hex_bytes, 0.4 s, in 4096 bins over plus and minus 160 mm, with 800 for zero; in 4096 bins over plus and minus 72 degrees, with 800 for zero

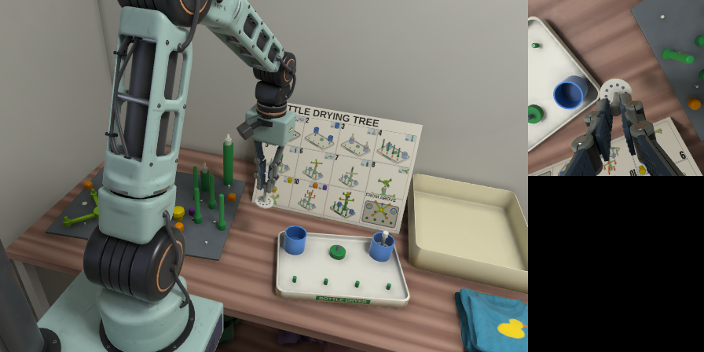R 34 559 785, -1 100 -1, -90 0 43, 12. Base. Camera 747, 3 57 82, 100 -5 0

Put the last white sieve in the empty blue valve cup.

8014789508078018A7FFF800800800
